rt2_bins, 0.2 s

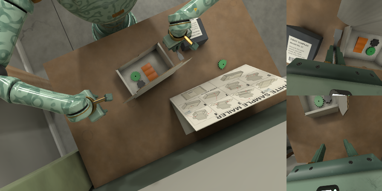R 470 -260 181, -1 18 -98, 100 7 0, 59. L 407 146 114, 16 0 -99, 4 -100 0, 9. Base. Camera 593 -135 1051, -8 5 -100, 50 87 1

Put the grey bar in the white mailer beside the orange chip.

0 128 128 128 128 128 128 118 134 93 126 129 128 130 255 128 128 128
